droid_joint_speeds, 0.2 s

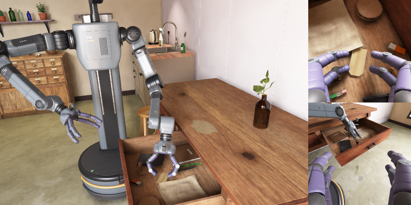R joints 86 68 -128 115 -132 -5 -72, 502 -82 217, 46 71 -53, 84 -54 0, 151, tips 22 -88 176, 22 87 176, -22 87 176, -22 -87 176. L joints 14 21 -21 74 33 -51 81, 720 275 22, 46 -23 -85, -32 -94 8, 54, tips 22 37 161, 22 -37 161, -22 -36 161, -22 36 161. Torso joints 603. Camera 1596 122 765, -92 14 -36, 17 98 -5

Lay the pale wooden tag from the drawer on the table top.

[0.00, 0.00, 0.00, 0.00, 0.00, 0.00, 0.00, 0.00, 0.000, 0.000, 0.000, 0.000, 0.000, 0.000, 0.000, 0.000, 0.000, 0.000, 0.000, 0.000, -0.03, 0.01, -0.02, 0.06, 0.06, -0.02, -0.10, 0.64, 0.000, 0.000, 0.000, 0.000, 0.000, 0.000, 0.000, 0.000, 0.000, 0.000, 0.000, 0.000, 0.000]
